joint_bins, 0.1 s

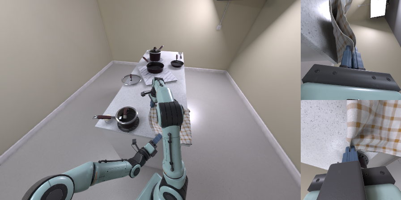R joints -13 17 -60 82 13 68 67, 357 -473 1046, 15 5 -99, -90 42 -11, 2. L joints -27 50 30 130 -31 -49 -132, 165 -317 1021, 2 -100 -9, -31 -9 95, 7. Torso joints 332. Camera 10 -61 1623, 48 -54 -69, -75 -67 0

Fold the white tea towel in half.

108 111 125 131 103 127 144 0 121 111 129 125 136 150 130 15 128
